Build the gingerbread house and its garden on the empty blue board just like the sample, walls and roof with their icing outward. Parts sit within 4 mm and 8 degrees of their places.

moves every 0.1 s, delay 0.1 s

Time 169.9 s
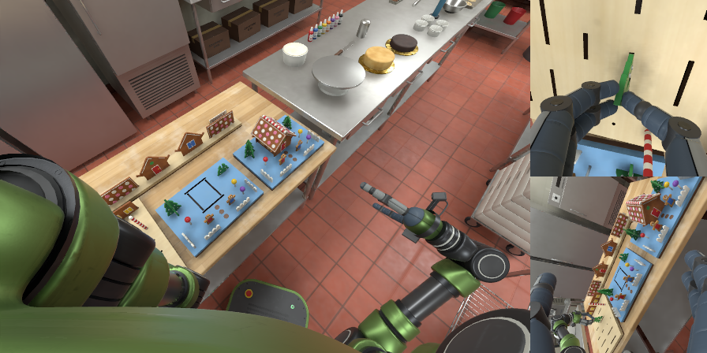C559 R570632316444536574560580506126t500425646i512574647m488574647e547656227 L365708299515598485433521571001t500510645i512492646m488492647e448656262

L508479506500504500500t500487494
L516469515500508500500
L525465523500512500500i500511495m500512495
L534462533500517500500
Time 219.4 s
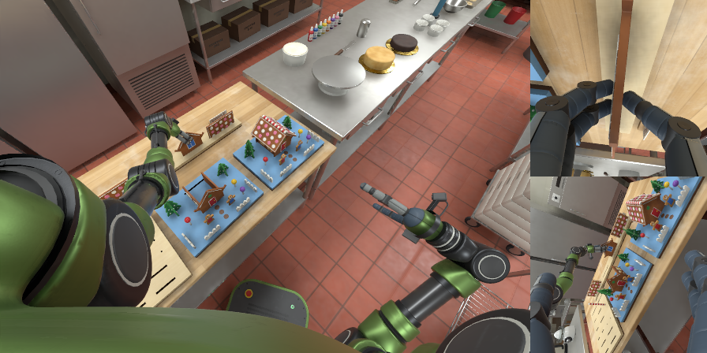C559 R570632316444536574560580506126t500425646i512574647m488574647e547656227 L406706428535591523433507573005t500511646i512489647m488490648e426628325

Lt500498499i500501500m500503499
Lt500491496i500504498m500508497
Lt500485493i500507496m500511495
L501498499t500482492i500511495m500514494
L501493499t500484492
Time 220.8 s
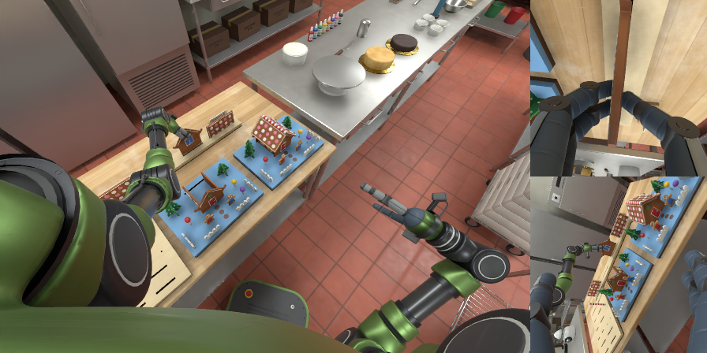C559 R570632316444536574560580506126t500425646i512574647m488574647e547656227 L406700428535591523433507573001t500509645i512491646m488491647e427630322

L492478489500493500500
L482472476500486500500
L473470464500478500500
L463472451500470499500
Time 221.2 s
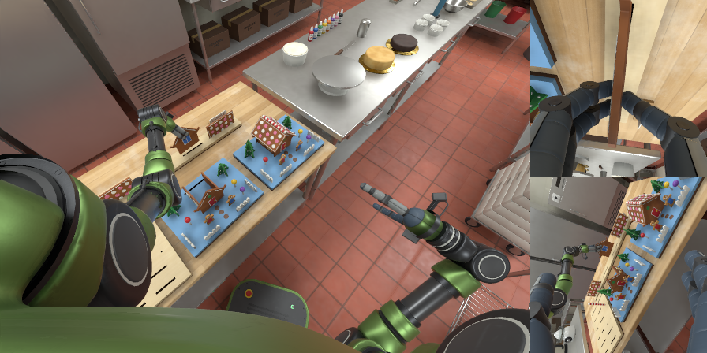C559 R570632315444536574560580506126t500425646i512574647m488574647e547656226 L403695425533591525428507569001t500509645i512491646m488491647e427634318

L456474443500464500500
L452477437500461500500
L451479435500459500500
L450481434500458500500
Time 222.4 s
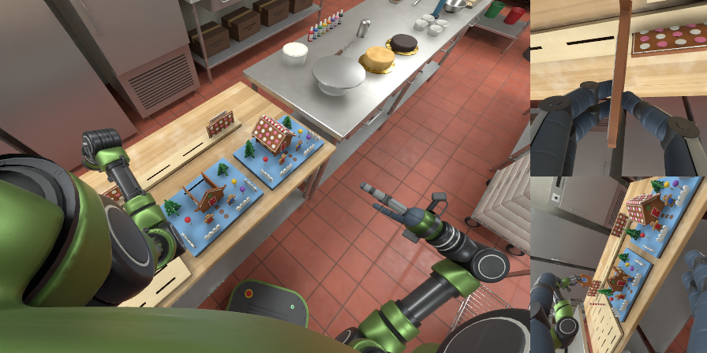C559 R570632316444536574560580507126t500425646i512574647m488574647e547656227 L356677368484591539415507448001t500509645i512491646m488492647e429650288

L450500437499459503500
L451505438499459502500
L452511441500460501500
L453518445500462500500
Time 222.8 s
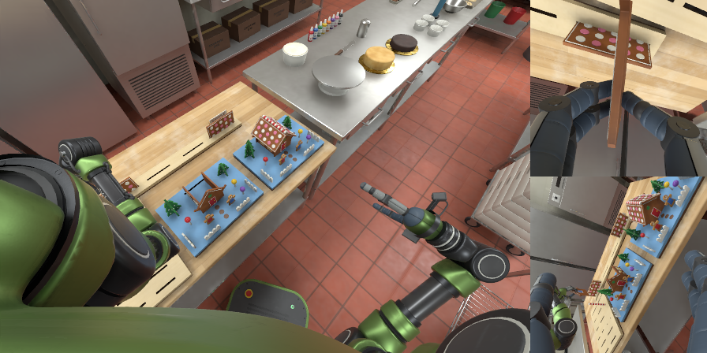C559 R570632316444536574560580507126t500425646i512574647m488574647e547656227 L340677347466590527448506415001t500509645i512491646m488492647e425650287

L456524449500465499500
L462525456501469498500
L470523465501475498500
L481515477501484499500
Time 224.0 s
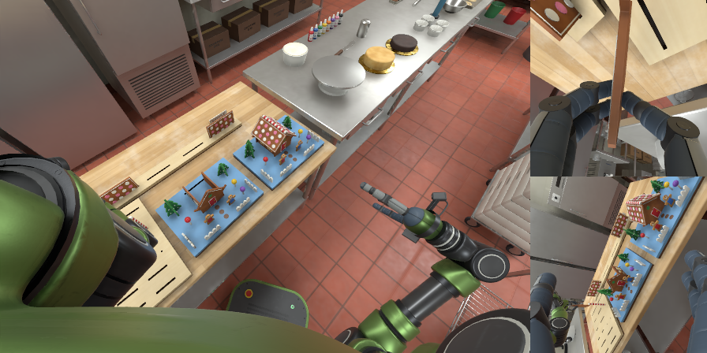C559 R570632316444536574560580506126t500425646i512574647m488574647e548656227 L319688324459591506500507400001t500509645i512491646m488492647e412645288

B510493503
B515488504
B520484505
Lt500486494i500512495 B524481506
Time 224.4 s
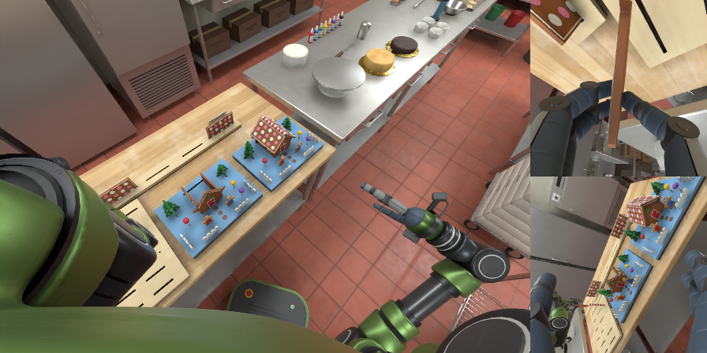C559 R571631316444536574560580507126t500425646i512574647m488574647e549656228 L320688325459591506500507400001t500509645i512491646m488492647e414645289

B529478507
B533474508
B537471509
B541468510
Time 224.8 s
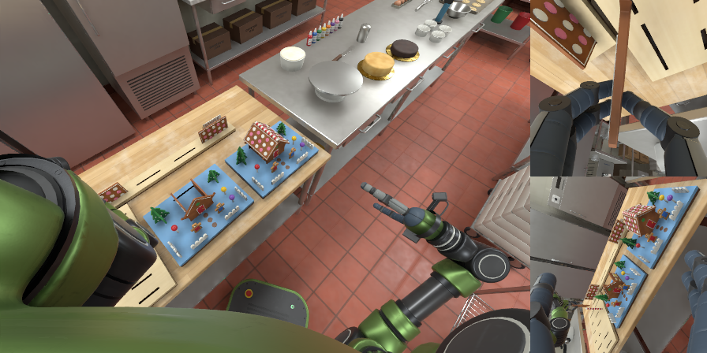C559 R570632316444536574560580507126t500425646i512574647m488574647e548656228 L320688325459591506500507400001t500510645i512491646m488492647e413645288

B544466511
L502498500 B547464512
B550462513
B553460513
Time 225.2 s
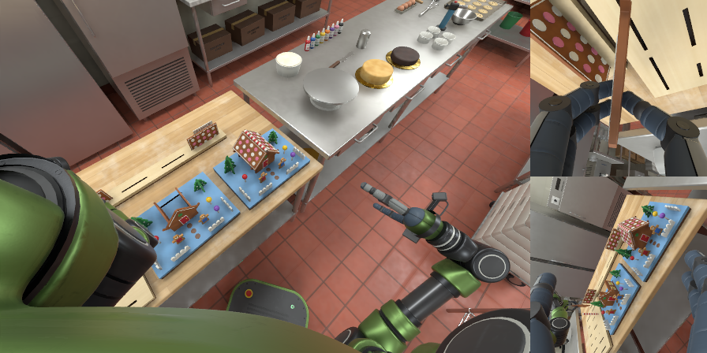C559 R570632316444536574560580507126t500425646i512574647m488574647e548656228 L320688325459591506500507400001t500510645i512491646m488492647e412645288

B554458513
B556457514
B557456514
B557456514
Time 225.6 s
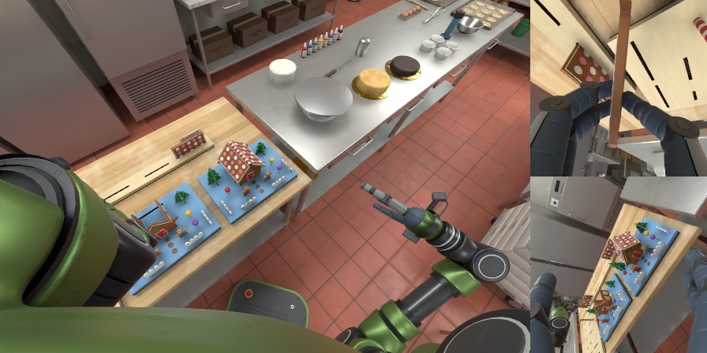C559 R570632316444536574560580506126t500425646i512574647m488574647e548656227 L320688325459591506500507400001t500510645i512491646m488492647e412645288

B557456514
B557456515
B556457514
B555458514
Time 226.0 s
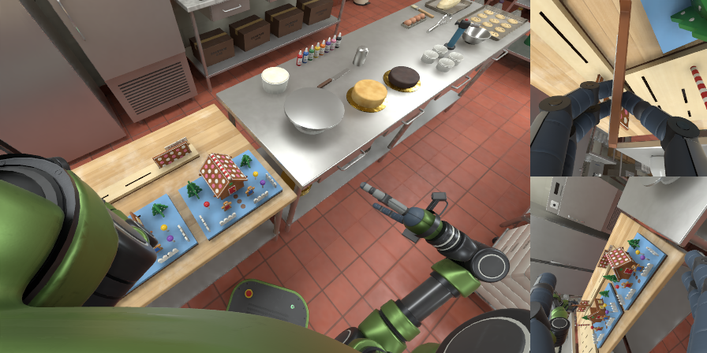C559 R570632316444536574560580506126t500425646i512574647m488574647e548656227 L319688325459591506500507400001t500510645i512491646m488492647e412645288

B554459513
B551461513
B548463512
B546465511
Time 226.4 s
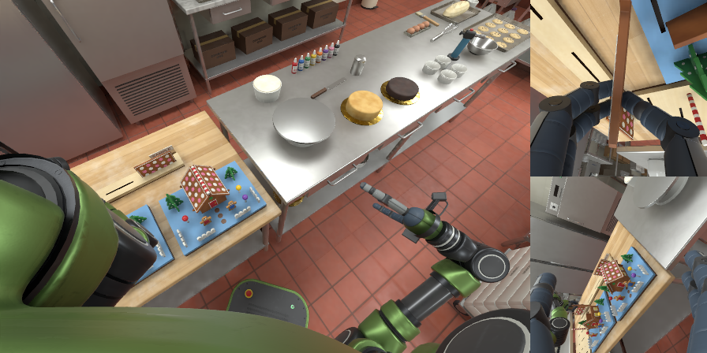C559 R570632316443536574560580506126t500425646i512574647m488574647e547656227 L319688324459591506500507400001t500510645i512491646m488492647e411645288

B543467511
B539470510
B534473509
B530476507
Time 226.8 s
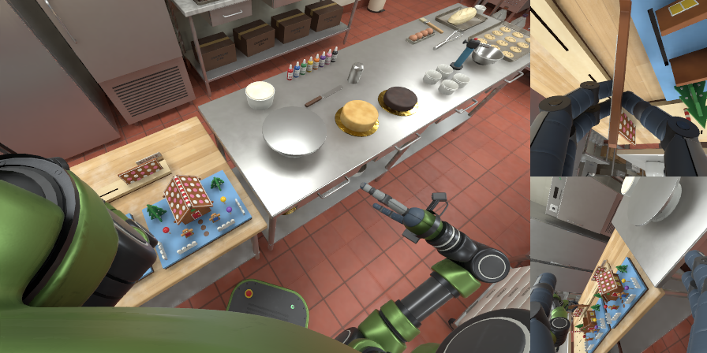C559 R570632316443536574560580506126t500425646i512574647m488574647e547656227 L319688324458591506500507400001t500510645i512491646m488492647e411645287

B526479506
B522483506
B517487505
B512491503
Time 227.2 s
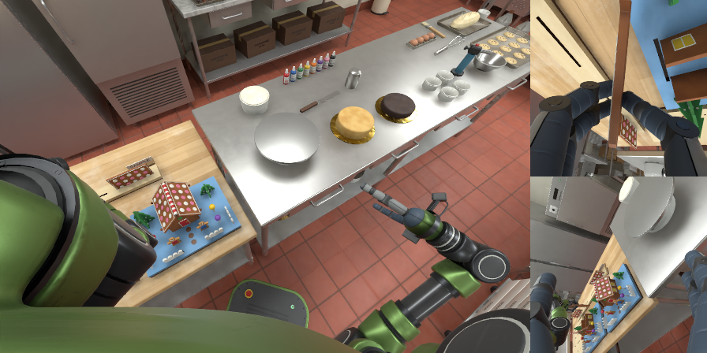C559 R570632316443536574560580507126t500425646i512574647m488574647e547656227 L319688324458591506500507400001t500510645i512491646m488492647e411645287

B507494501
hold
hold
L493501492500495500500
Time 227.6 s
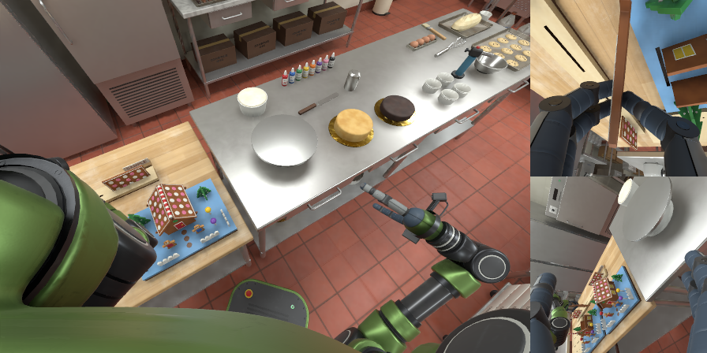C559 R570632315443536574560580506126t500425646i512574647m488574647e547656226 L319688324458591506500507400001t500510645i512491646m488492647e411645287

L486504486500490500500
L477507478500483500500
L471510471501478500500i500513494
L465512465501474501500
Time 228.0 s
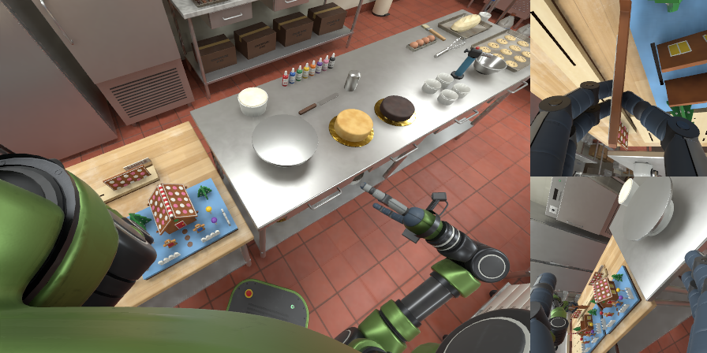C559 R570632316444536574560580506126t500425646i512574647m488574647e548656227 L316689321458591502509507401001t500510645i512491646m488492647e409643289

L463514460501473501500
L468516461500476501500
L477518465500481500500
L488517473500488500500
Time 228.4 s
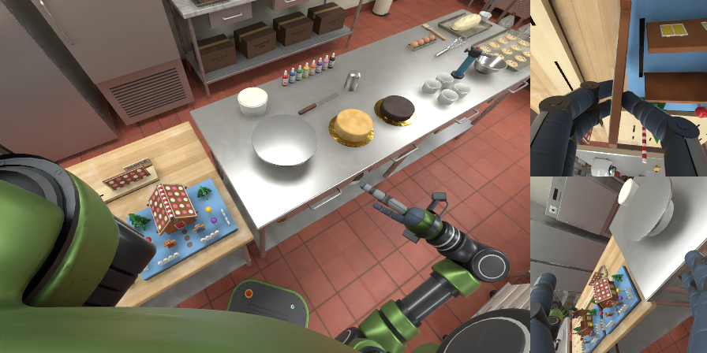C559 R570632316444536574560580507126t500425646i512574647m488574647e548656227 L304694309459591491538508408001t500510645i512491646m488492647e396635290

L496515482500493500500
L501509489
L502504495
hold
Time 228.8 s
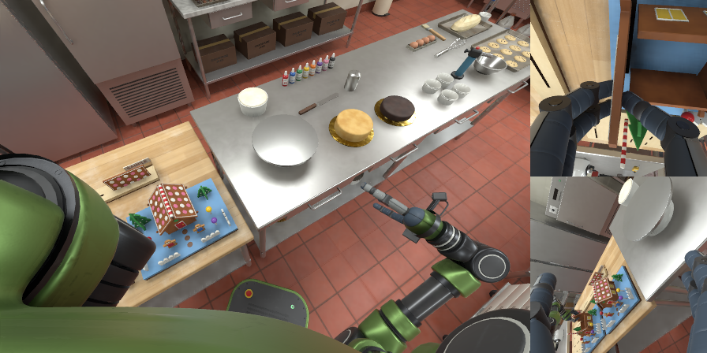C559 R570632316444536574560580506126t500425646i512574647m488574647e548656227 L301700302460591486548508412001t500510645i512491646m488492647e392632289

hold
hold
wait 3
L502498499
hold
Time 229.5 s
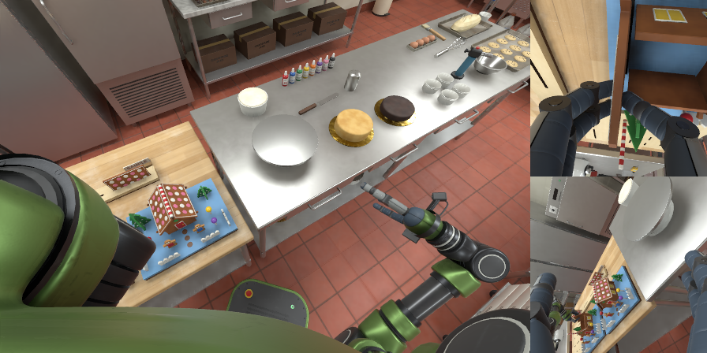C559 R570632316444536574560580506126t500425646i512574647m488574647e548656227 L301700302460591486548508413001t500510645i512491646m488492647e391632289

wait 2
L502500498
L502500498500500499500
L502501498
L502501498
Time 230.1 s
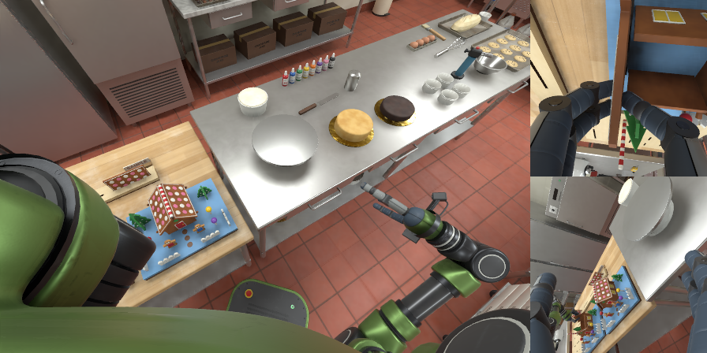C559 R570632316444536574560580506126t500425646i512574647m488574647e548656227 L301700302460591486548507413001t500510645i512491646m488492647e392632289

L501502498
L501502499
L501503499
L501503499
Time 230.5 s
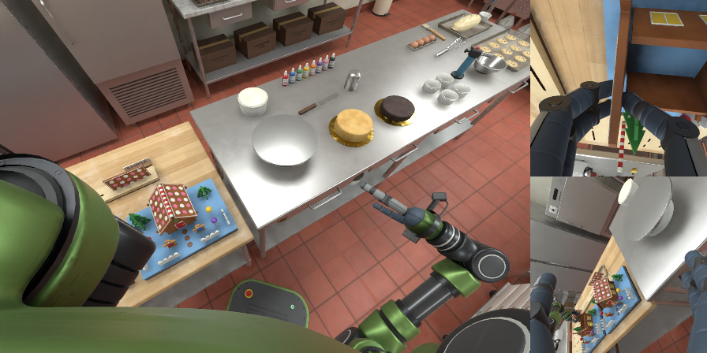C559 R570632316444536574560580506126t500425646i512574647m488574647e548656227 L302701301461591486548507413001t500510645i512491646m488492647e392632289

hold
hold
hold
L501499499
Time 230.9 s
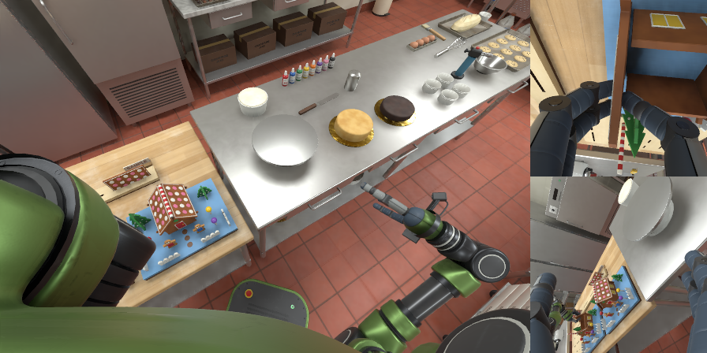C559 R570632316444536574560580506126t500425646i512574647m488574647e548656227 L302703302461591486548507413001t500510645i512491646m488492647e391632289

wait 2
L501504499
L501508499
L501507499
L501504499t500490496i500510496m500511496
Lt500496499i500503499m500504499
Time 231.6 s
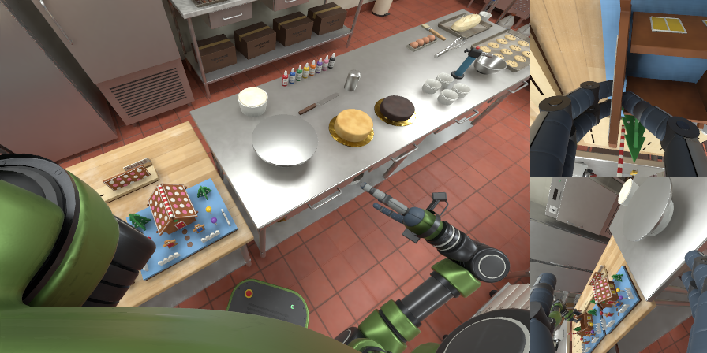C559 R570632316444536574560580506126t500425646i512574647m488574647e548656227 L302705302461591486548507413001t500510645i512491646m488492647e391631289

Lt500501500i500499500m500499500
Lt500502500i500498500m500498500
Lt500503499i500497499m500497499
Lt500503499i500497499m500497499
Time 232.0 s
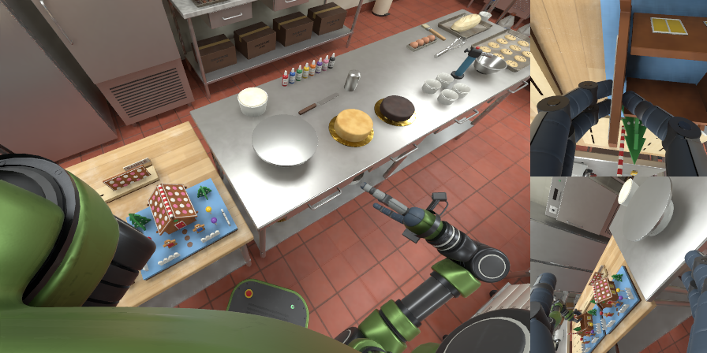C559 R570632316444536574560580506126t500425646i512574647m488574647e548656227 L302705302461591486548507413006t500512646i512489646m488490647e391631289

Lt500502500i500498500
Lm500497500
hold
hold
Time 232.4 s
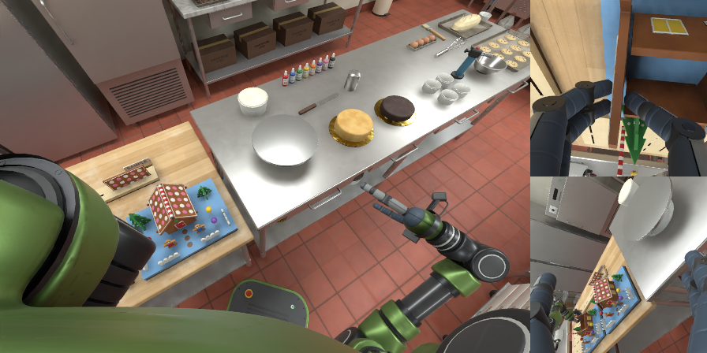C559 R570632316444536574560580506126t500425646i512574647m488574647e548656227 L302705302461591486548507413011t500514645i512487646m488487647e391631289

Lt500501500
hold
hold
hold
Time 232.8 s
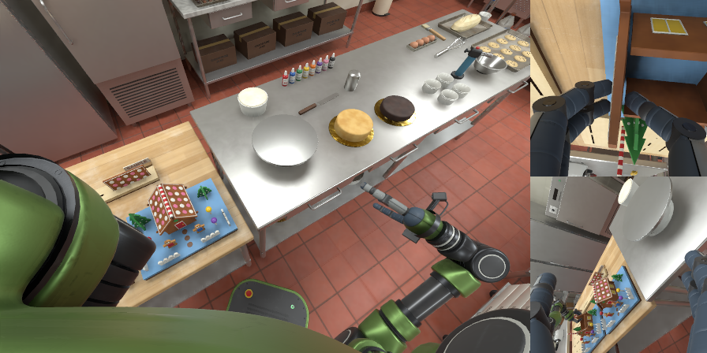C559 R570632316444536574560580506126t500425646i512574647m488574647e548656227 L302705302461591486548507413012t500515645i512486646m488486647e391631289

hold
Lt500506500i500493500m500494500
hold
hold
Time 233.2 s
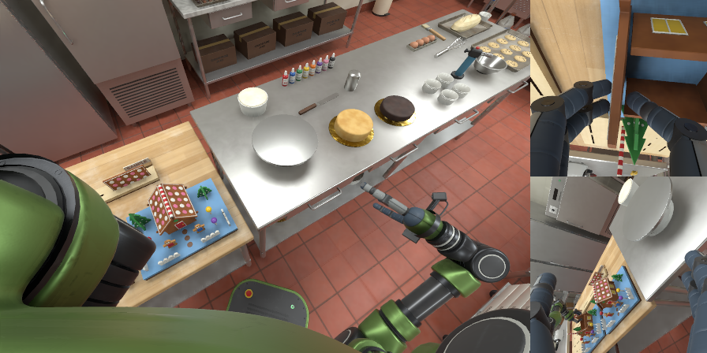C559 R570632316444536574560580506126t500425646i512574647m488574647e548656227 L302705302461591486548507413018t500518645i512484646m488483647e391631289

hold
L500493498
L500482498
L504472501500498502500
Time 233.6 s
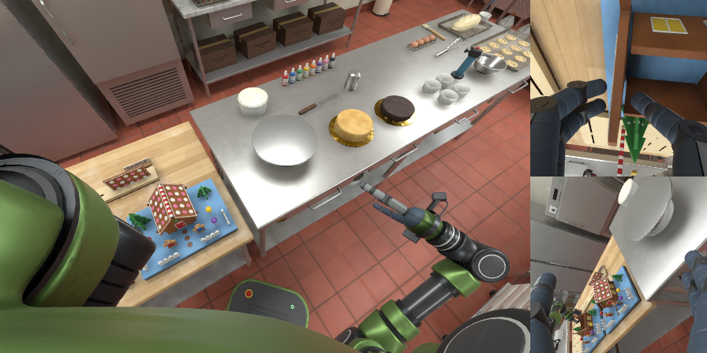C559 R570632316444536574560580506126t500425646i512574647m488574647e548656227 L302704302461591486548507413024t500521645i512480646m488480647e391631289

L510466506501495504500
L517467512504490508500
L520471517507486512500
L521479522510481516500
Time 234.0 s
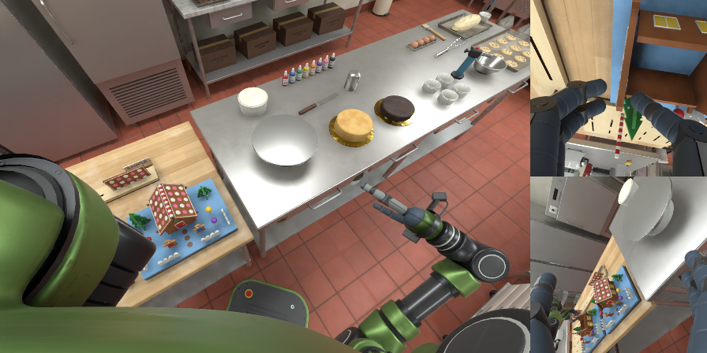C559 R570632316444536574560580506126t500425646i512574647m488574647e548656227 L305694304457589485553512416025t500521645i512480646m488480647e395635288

L520487528512477519500
L518493531514473519500
L518497534515469517500
L517500535515466514500
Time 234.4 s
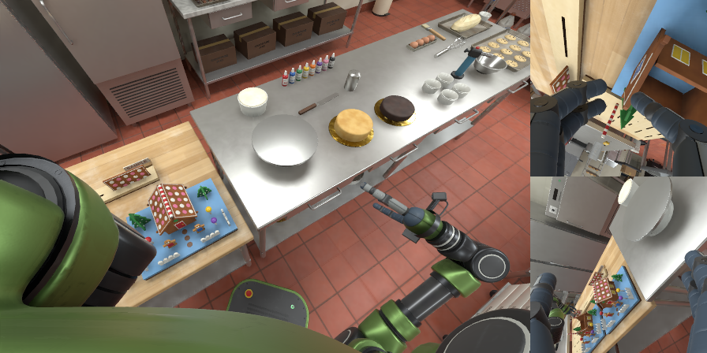C559 R570632316444536574560580506126t500425646i512574647m488574647e548656227 L310690314443580483568535436025t500521645i512480646m488480647e403640289

L517501536515464511500
L517501536515463508500
L518501535515462505500
L518500534514461503500
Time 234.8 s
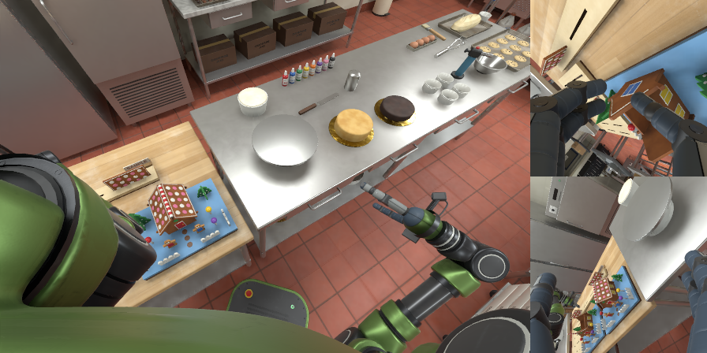C559 R570632316444536574560580506126t500425646i512574647m488574647e548656227 L315690326442577473581552474025t500521645i512480646m488480647e404638294

L518500534514461502500
L517500534514461501500
L518500534515461501500
L518500534515461501500
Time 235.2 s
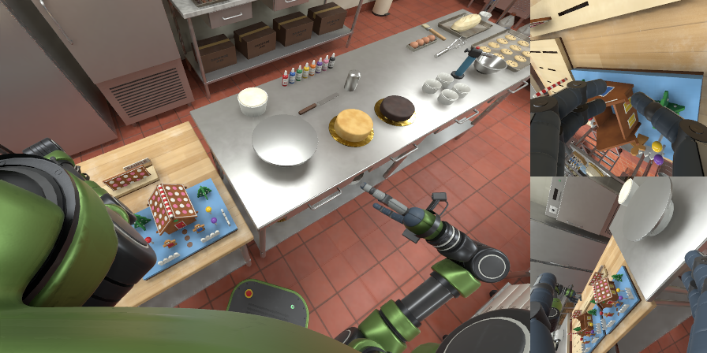C559 R570632316444536574560580506126t500425646i512574647m488574647e548656227 L321691337455580461581555519025t500521645i512480646m488480647e400633300

L518500533515461501500
L517500534514462501500
L517501533514462500500
L517500533515462500500
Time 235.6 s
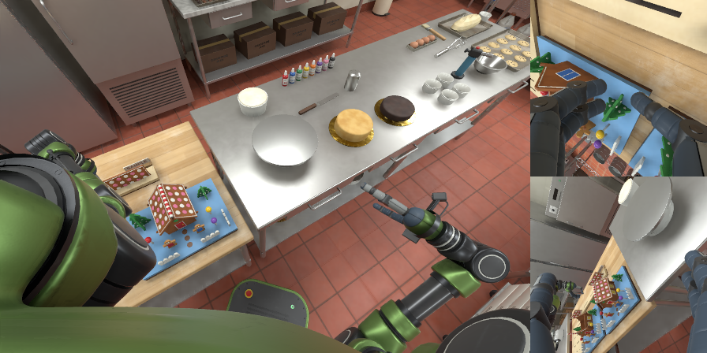C559 R570632316444536574560580506126t500425646i512574647m488574647e548656227 L327691349471586458562550560025t500521645i512480646m488480647e398629304

L517501532515461501500
L517501533515461501500
L517502533515461501500
L517502532515462501500
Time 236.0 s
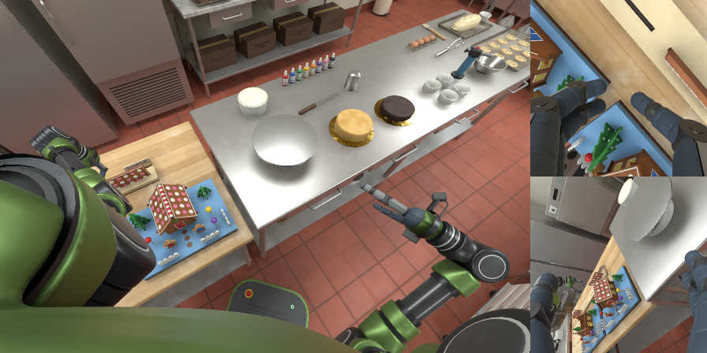C559 R570632316444536574560580506126t500425646i512574647m488574647e548656227 L333692360488593464528538588025t500521645i512480646m488480647e398628306

L517503531515462501500
L517505530514462502500
L516506530514463502500
L516509527513466501500
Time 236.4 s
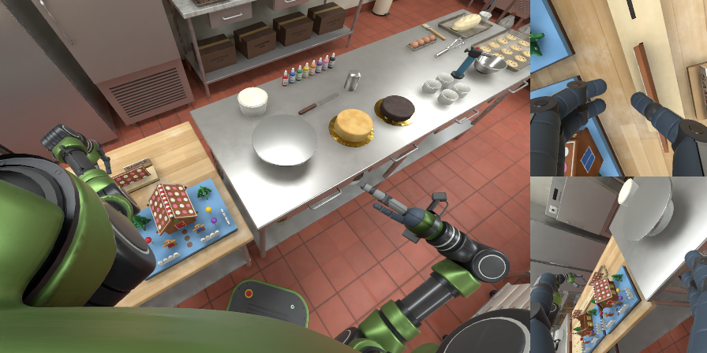C559 R570632316444536574560580506126t500425646i512574647m488574647e548656227 L338694371500597477487523596025t500521645i512480646m488480647e402631306

L513511523513470501500
L511515517510476501500
L508517511507483501500
L506515505505490501500
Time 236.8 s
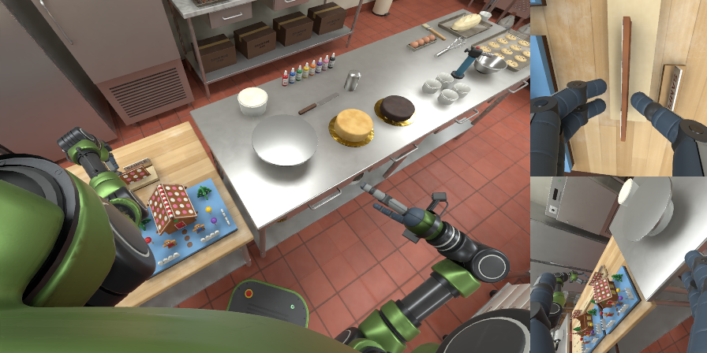C559 R570632316444536574560580506126t500425646i512574647m488574647e548656227 L342698379504599490455511589025t500521645i512480646m488480647e407634306

L504510501
hold
hold
L501499499500500500500
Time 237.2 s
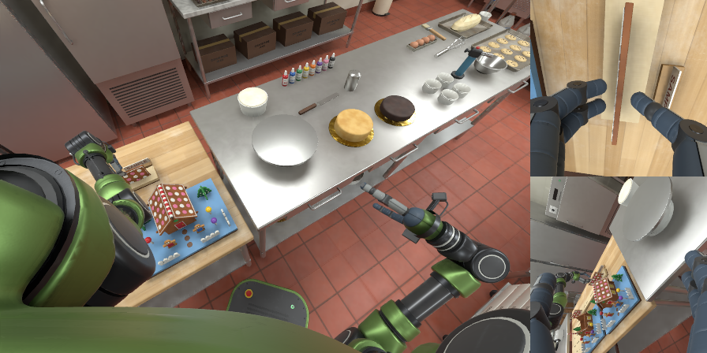C559 R570632316444536574560580506126t500425646i512574647m488574647e548656227 L344702380504600494450508586025t500521645i512480646m488480647e408635305

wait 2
L500504499
L500510499
L500513499
L501513499
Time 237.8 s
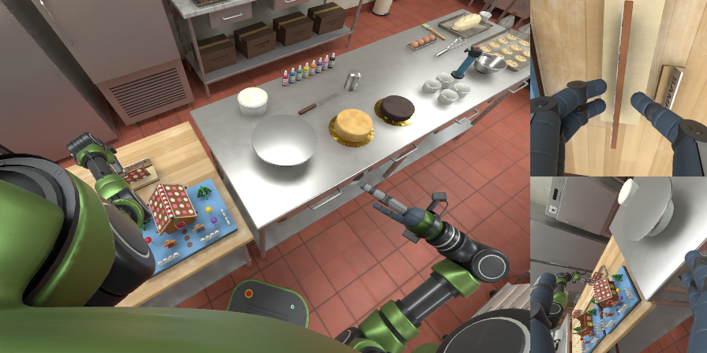C559 R570632316444536574560580506126t500425646i512574647m488574647e548656227 L343704380504600493450508586025t500521645i512480646m488480647e408635306

L501509499
hold
hold
Lt500496500i500503500m500505500
